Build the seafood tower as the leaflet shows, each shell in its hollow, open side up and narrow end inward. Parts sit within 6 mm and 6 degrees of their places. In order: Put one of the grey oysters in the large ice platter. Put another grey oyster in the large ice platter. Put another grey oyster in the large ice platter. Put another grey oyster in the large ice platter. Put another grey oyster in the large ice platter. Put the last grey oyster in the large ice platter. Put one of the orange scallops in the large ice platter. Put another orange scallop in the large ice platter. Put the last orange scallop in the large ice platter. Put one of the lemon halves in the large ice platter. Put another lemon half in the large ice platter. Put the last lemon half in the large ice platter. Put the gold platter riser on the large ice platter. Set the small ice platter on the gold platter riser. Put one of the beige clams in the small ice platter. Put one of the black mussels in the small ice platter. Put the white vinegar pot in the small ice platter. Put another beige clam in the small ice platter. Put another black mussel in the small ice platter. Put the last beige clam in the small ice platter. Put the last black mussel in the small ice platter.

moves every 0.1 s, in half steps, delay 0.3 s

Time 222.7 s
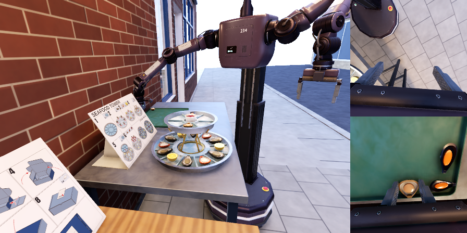C519 R428616576500600499485499401043e489500589 L646554439500600500570500429110e692433469

R504456502
R503468499
R501480498
R503490499
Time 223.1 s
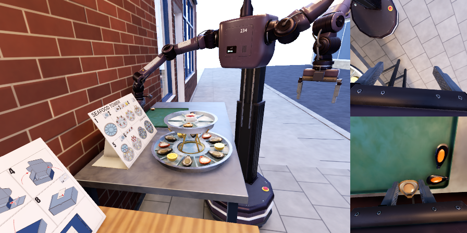C519 R428607577499600499485499401043e488493596 L646554439500600500570500429110e692433469

hold
hold
hold
hold
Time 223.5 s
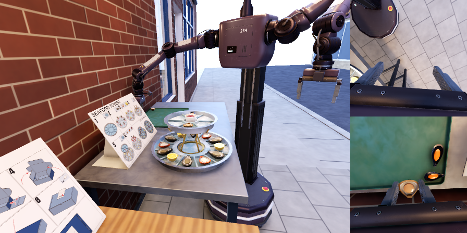C519 R428603576500600499486499401043e488492597 L646554439500600500570500429110e692433469

hold
R503498499
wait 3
R508494493503496499500
R514490485503490499500
R524484469502478501500
R535476455500466500500e498474508
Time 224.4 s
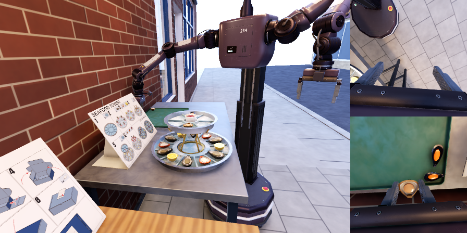C519 R428603576500600499486499401043e488491596 L646554439500600500570500429110e692433469

R546468436500454500500e499472506
R556462420500444500500e499472502
R564458411500436500500e494472493
R567456406501432498500
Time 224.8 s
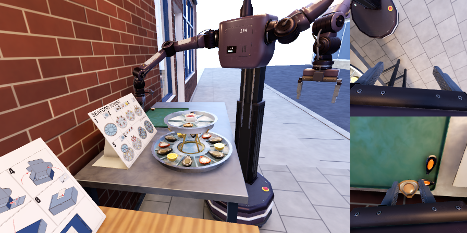C519 R434599568500600500507500400043e488487599 L646554439500600500570500429110e692433469

R568454404501430498500
R566454403500432500500
R568456404500432500500
R567456406500430500500e489474448
